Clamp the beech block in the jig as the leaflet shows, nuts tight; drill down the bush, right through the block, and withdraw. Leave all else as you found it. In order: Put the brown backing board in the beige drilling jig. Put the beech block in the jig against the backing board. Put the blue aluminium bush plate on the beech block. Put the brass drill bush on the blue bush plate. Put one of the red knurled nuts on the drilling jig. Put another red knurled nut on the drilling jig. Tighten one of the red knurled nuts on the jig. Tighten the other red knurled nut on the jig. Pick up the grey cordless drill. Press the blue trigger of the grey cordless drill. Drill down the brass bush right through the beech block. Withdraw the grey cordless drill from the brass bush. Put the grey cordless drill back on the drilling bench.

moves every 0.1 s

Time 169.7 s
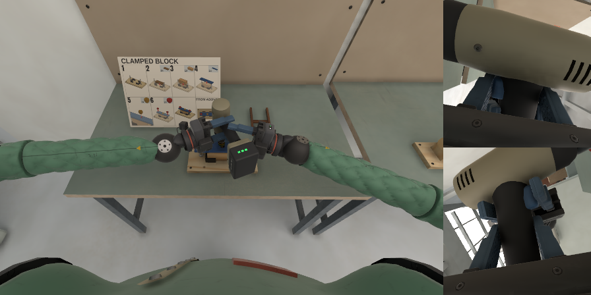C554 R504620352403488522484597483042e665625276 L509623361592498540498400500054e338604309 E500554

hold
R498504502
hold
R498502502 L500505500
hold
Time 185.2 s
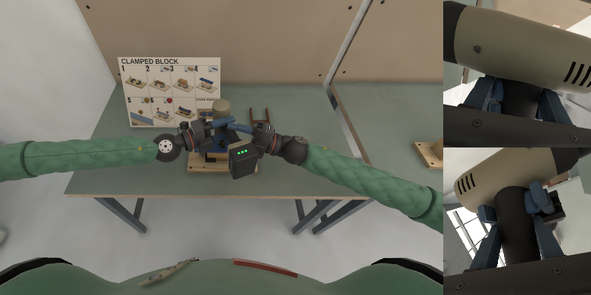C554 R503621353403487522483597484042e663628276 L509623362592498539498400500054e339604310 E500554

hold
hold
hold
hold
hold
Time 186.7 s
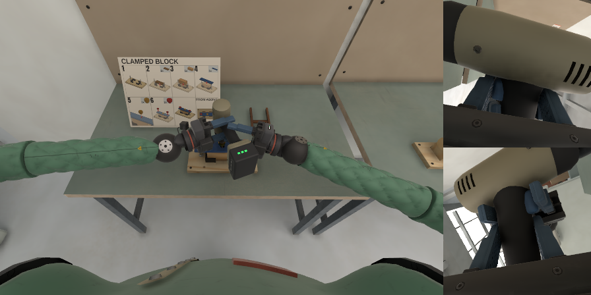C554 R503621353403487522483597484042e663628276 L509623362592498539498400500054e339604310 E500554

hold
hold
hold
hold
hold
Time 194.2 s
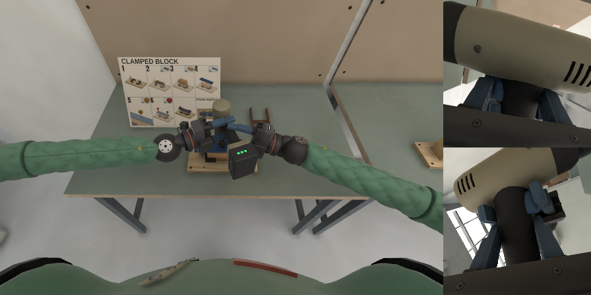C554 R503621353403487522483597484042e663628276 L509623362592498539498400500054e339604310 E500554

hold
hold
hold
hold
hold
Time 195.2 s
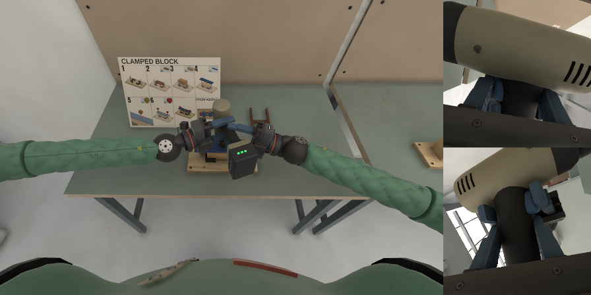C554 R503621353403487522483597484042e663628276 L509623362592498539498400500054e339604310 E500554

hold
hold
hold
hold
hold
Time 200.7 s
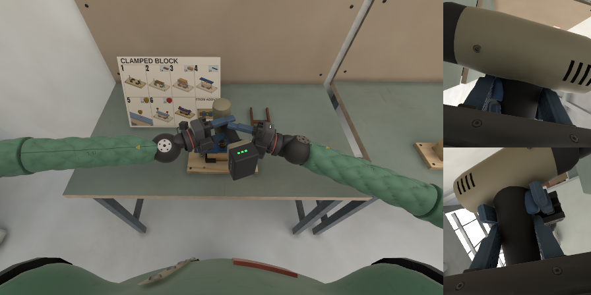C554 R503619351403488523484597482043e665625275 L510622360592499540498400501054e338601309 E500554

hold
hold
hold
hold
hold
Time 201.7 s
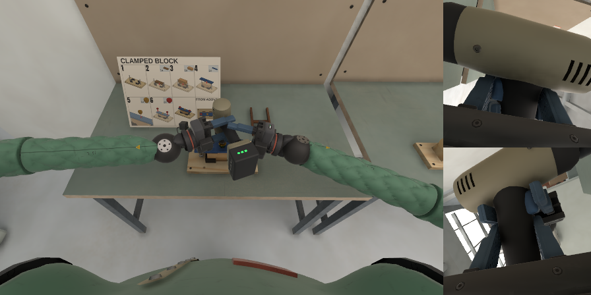C554 R503620351403489523484597482043e665625275 L510622359592499540499400501054e338601309 E500554

hold
hold
hold
hold
L500498498
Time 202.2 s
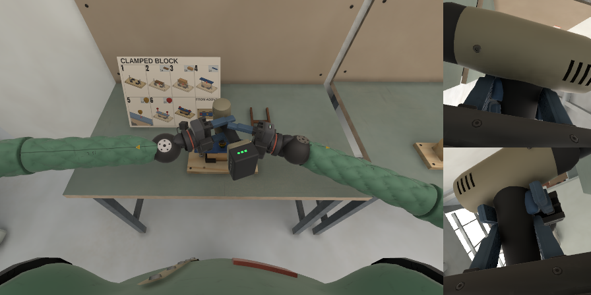C554 R503620351403488523484597482043e665625275 L510622360592499540499400501054e338601309 E500554

R499497499 L500498497
hold
R500497499 L501497497
R500497499
L501498497
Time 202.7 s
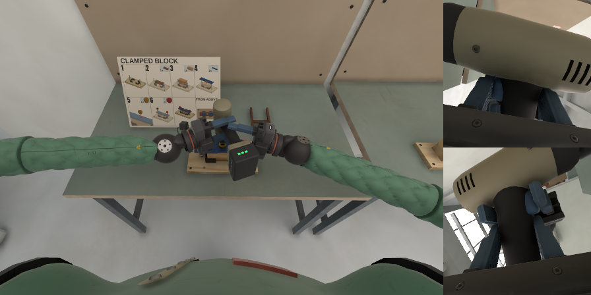C554 R504620351403489523485597483043e665624274 L510622359592499540499400500053e339601310 E500554

R499497498 L500498497
hold
R499497499
hold
hold
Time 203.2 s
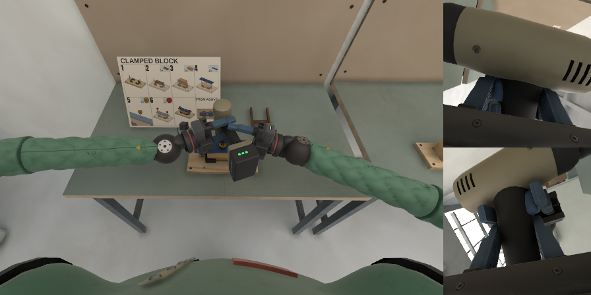C555 R504620350403489523485597483043e665624274 L510622359592499540499400500054e339601310 E500554

hold
hold
hold
hold
hold
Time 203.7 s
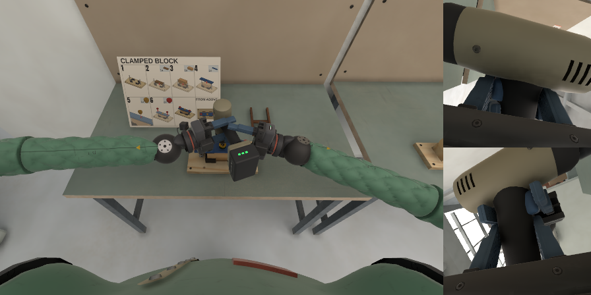C555 R504620350403489523485597483043e665624274 L510622359592499540499400500054e339600310 E500554

hold
hold
hold
hold
hold
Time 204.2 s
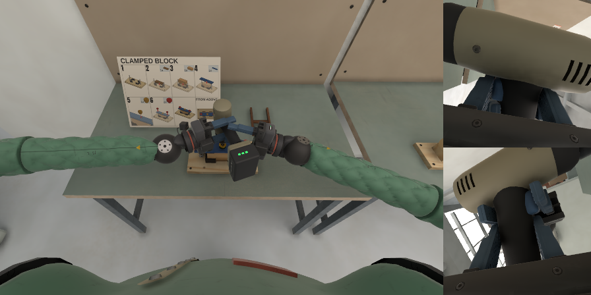C555 R504620350403489523485597483043e665624274 L510622359592499540499400500054e339600310 E500554

hold
hold
hold
hold
hold
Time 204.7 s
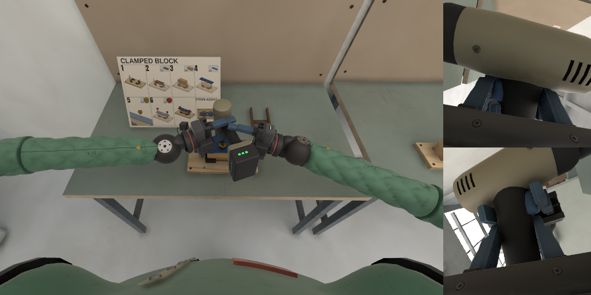C555 R504620350403489523485597483043e665624274 L510622359592499540499400500054e339600310 E500554

hold
hold
hold
hold
hold
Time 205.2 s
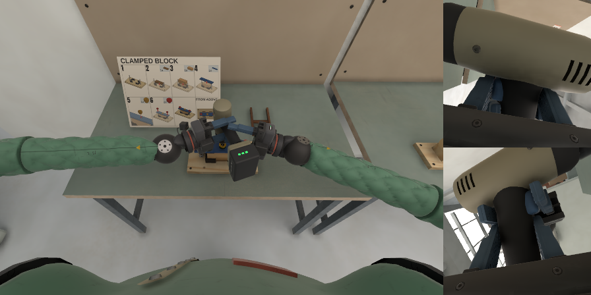C555 R504620350403489523485597483043e665624274 L510622359592499540499400500054e339600310 E500554

hold
hold
hold
hold
hold
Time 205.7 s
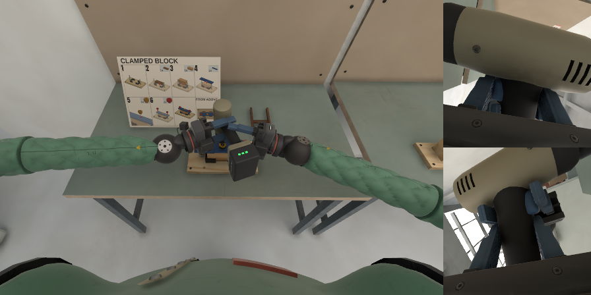C555 R504620350403489523485597483043e665624274 L510622359592499540499400500054e339600310 E500554

hold
hold
hold
hold
hold
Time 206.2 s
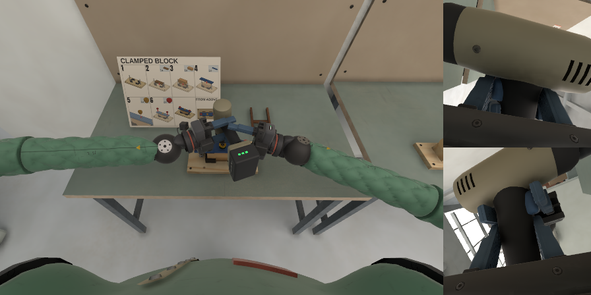C555 R504620350403489523485597483043e665624274 L510622359592499540499400500054e339600310 E500554

hold
R499498499 L500499498
R499500499 L500500498
R499501499 L500501498
R499501499 L500501498
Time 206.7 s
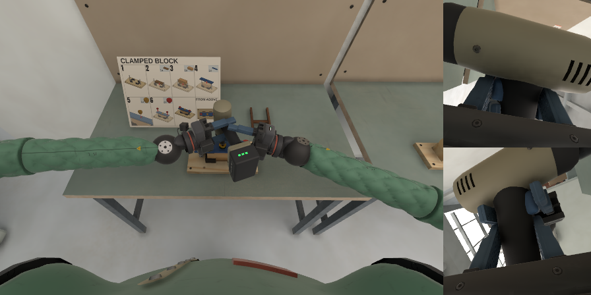C555 R504621350403488523484597483042e665625273 L510623359592499540499400500054e339601310 E500554

hold
hold
hold
R499501501
R499499501
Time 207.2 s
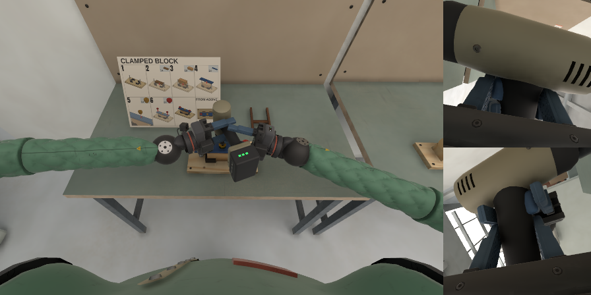C554 R504621350403487522483597483043e664626273 L510623359592500539500400500054e339601310 E500554

hold
hold
hold
R498499500 L499501499
L499503500
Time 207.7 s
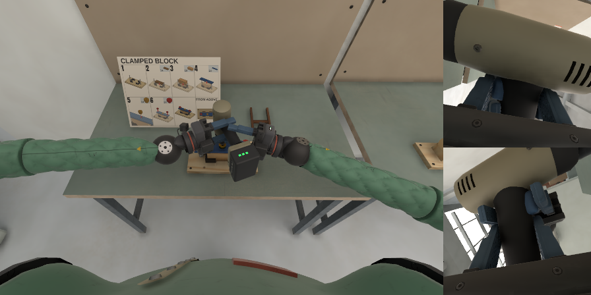C554 R503621351403488523484597483043e665626274 L510623359592499540499400501054e339602310 E500554

R498499501 L499503500
L499505501
R498500502 L499506501
L499507501
hold
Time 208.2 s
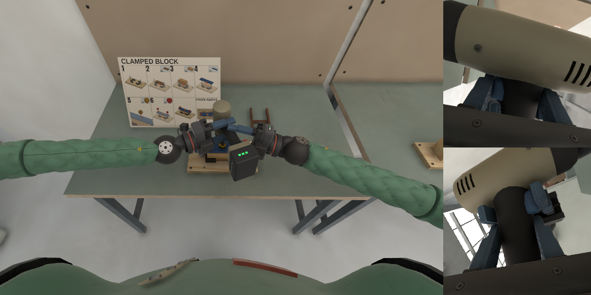C554 R504621352403488522484597484043e665625276 L510623360592499539498400500054e339603310 E500554

R498501502
R498500502
hold
hold
L499507501
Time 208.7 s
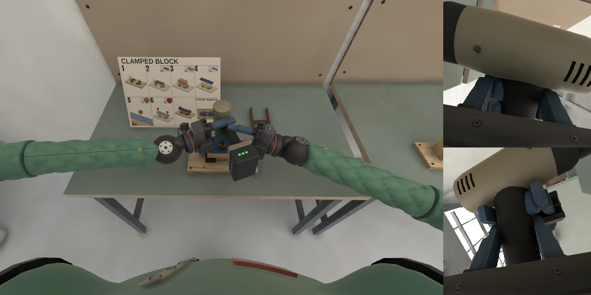C554 R503621352403488522485597484043e664626275 L510623360592498539498400500053e339604310 E500554

R498500502
hold
hold
hold
R498500501 L499507500
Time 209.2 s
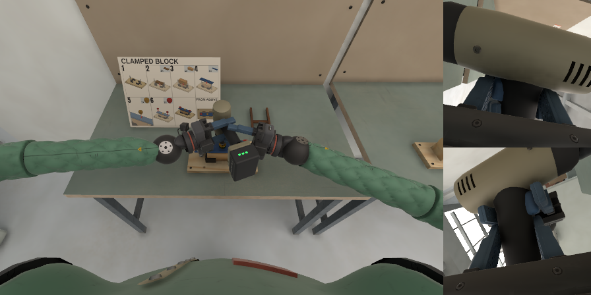C554 R503621352403489522485597483043e665626276 L510623360592499539499400500053e339603310 E500554

R498502502
hold
R497502502
L498507501
hold
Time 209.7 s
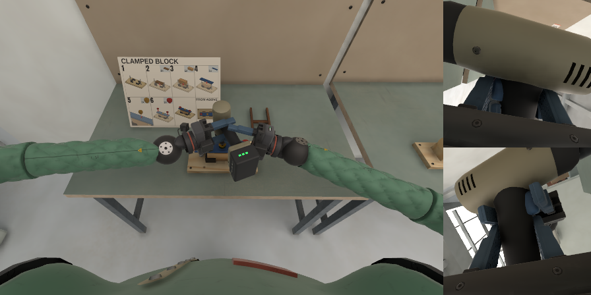C554 R503621352403487522483597483042e663628274 L510623360592498539498400500054e339605309 E500554

hold
L499508501
hold
R498502503
hold
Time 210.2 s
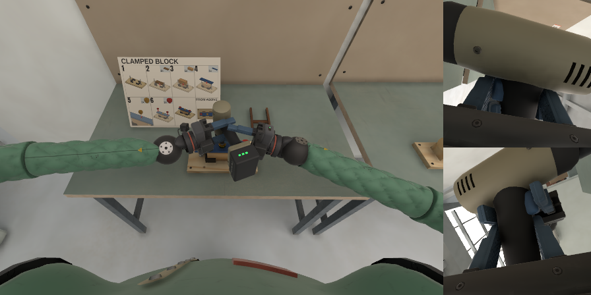C554 R503622352403488522484597483043e664627275 L510624361592498540498400500053e339605310 E500554

hold
hold
R498503503
hold
L499508500
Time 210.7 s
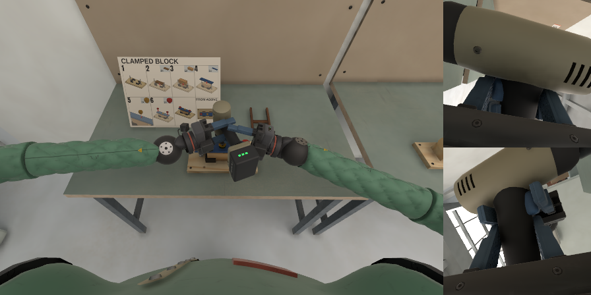C554 R503622352403486521482597484043e663628274 L510624360592498539498400499054e339605309 E500554

hold
hold
R498503503 L498508501
hold
hold
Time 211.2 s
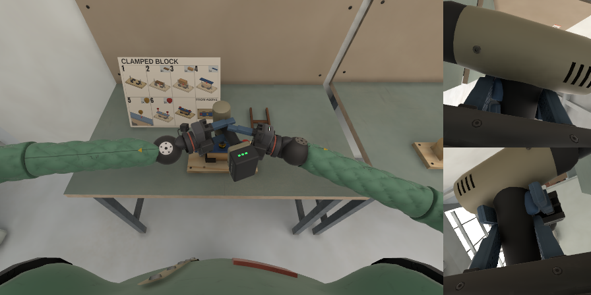C554 R503622352403488522484597484043e664627276 L510624360592498540498400500054e339605310 E500554

L499509501
hold
hold
hold
hold
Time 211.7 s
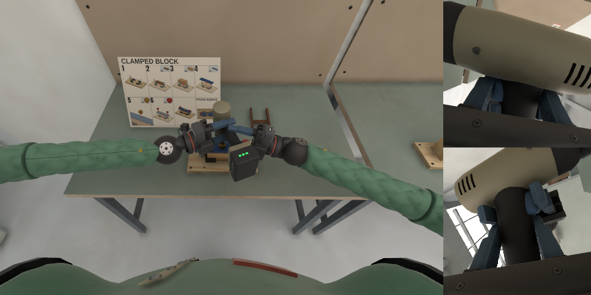C554 R503622352403486521483597483043e663628274 L510624360592498539498400499054e339605309 E500554

hold
hold
hold
hold
hold
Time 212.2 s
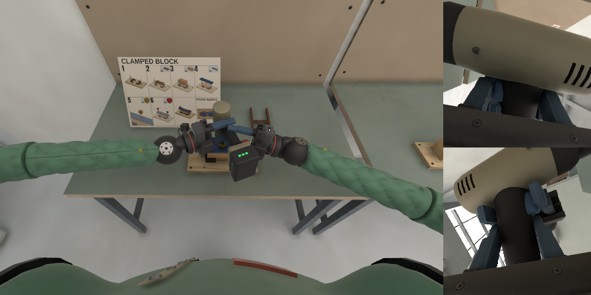C554 R503622352403487521483597484043e663628275 L510624360592498539498400500054e339605310 E500554

hold
hold
hold
R498503503
hold
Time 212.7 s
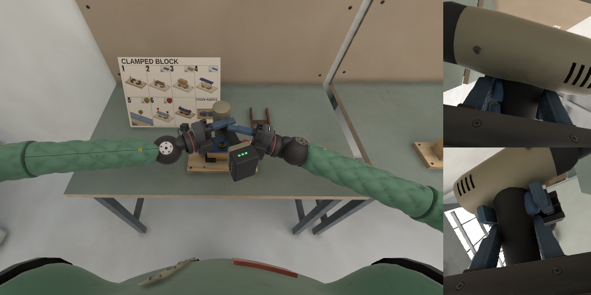C554 R503622352403488522484597483043e664627276 L510624361592498539498400499053e339604310 E500554

hold
hold
hold
hold
L499508501
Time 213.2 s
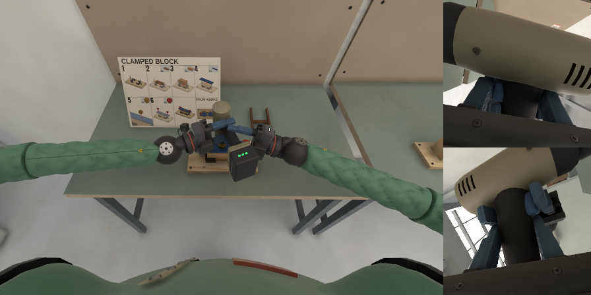C554 R503622352403487522483597484043e663628275 L510624360592498539498400499054e339605309 E500554

R498502503
L498507502
R498502503
hold
R498502504 L498507502
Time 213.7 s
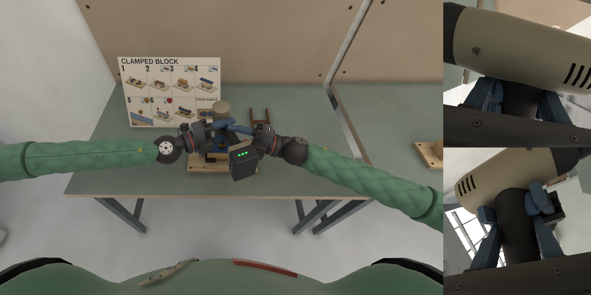C554 R503622352403488522484597483043e664627276 L510624361592498540498400500054e339605310 E500554

hold
R498503503
hold
hold
hold
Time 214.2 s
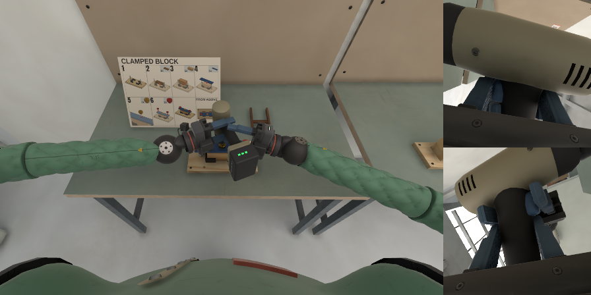C554 R503622352403487522483597483042e663627275 L510624361592498539498400500054e339605309 E500554

hold
hold
hold
hold
hold
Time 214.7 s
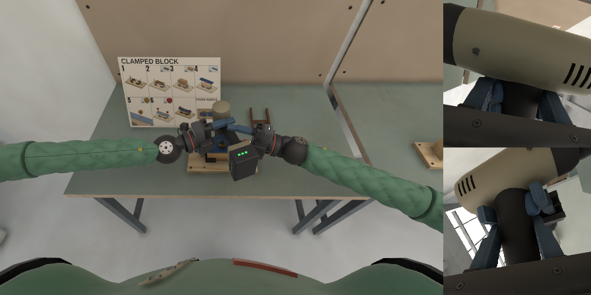C554 R503622353403487522483597483043e663627276 L510624361592499539498400500054e339604310 E500554

hold
hold
hold
hold
hold
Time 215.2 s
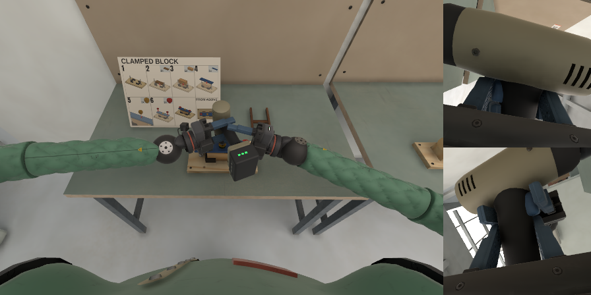C554 R503622352403487521483597483043e663628275 L510624361592498539498400500053e339605309 E500554

hold
hold
hold
hold
hold
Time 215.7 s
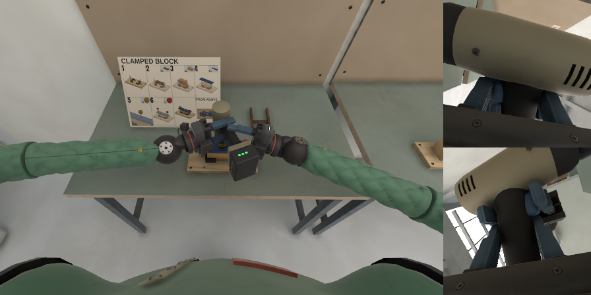C554 R503622352403487522483597483042e663627275 L510624361592498539498400500054e339605309 E500554

hold
hold
hold
hold
hold
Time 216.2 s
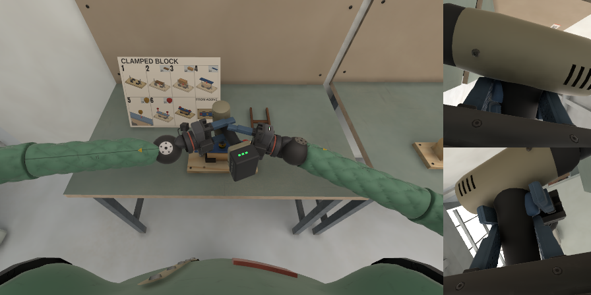C554 R503622352403486521482597483042e663628274 L510624361592498539498400499054e339605309 E500554

hold
hold
hold
hold
hold
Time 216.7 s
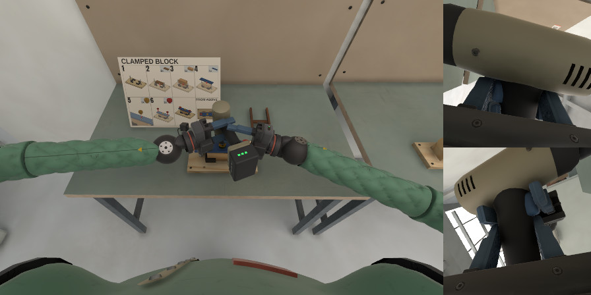C554 R503622352403487521483597483043e663627276 L510624361592498539498400499054e339604310 E500554

hold
hold
hold
hold
hold
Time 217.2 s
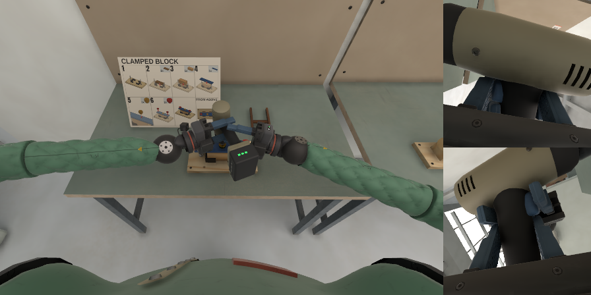C554 R503622353403488521484597483043e664626276 L510624361592499539499400500054e339604310 E500554

hold
hold
hold
hold
hold
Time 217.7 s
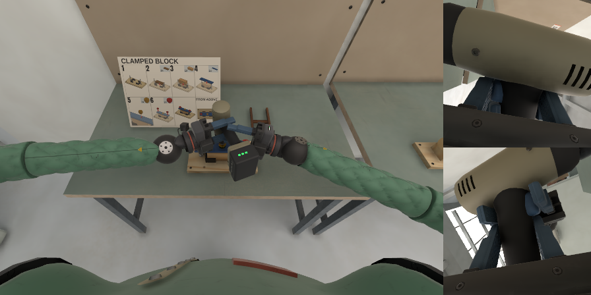C554 R503622352403488522484597483043e663627275 L510624361592499539499400500054e339605309 E500554

hold
hold
hold
hold
hold
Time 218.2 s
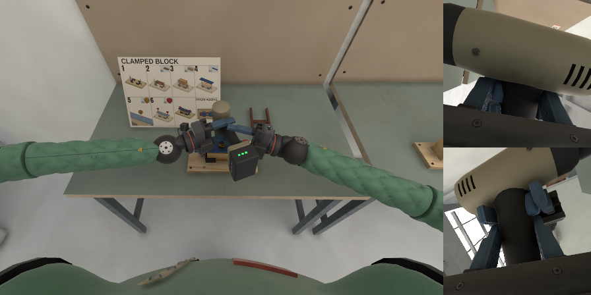C554 R503622353403488522484597483043e664627276 L510624361592499540498400500054e339605309 E500554

hold
hold
hold
hold
hold
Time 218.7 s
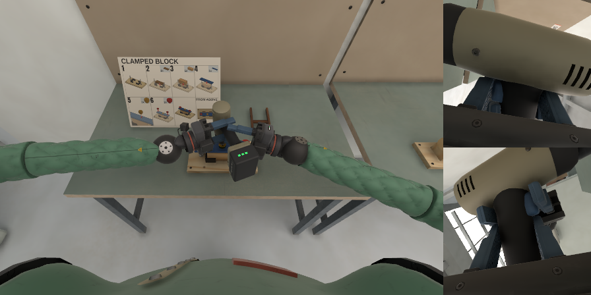C554 R503622352403488521484597483043e664627276 L510624361592499539499400500054e339605309 E500554

hold
hold
hold
R500501499499501499490 L500505498500500501490
R500499496 L501503496
